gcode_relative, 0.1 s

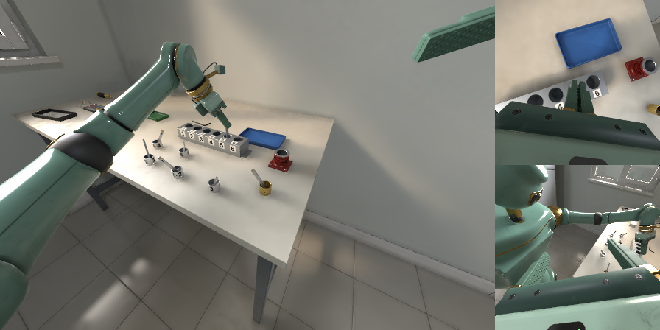R 454 -78 292, -34 89 -31, 83 44 34, 110. L 740 290 91, 41 -31 -86, -60 -80 0, 3. Camera 284 32 315, 74 29 -61, 37 -93 0

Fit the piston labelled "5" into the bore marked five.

T1 G91 G1 X0.0 Y-0.1 Z0.0
T2 G91 G1 X0.1 Y0.3 Z-2.6 A0.0 B0.0 C0.0 S0.4
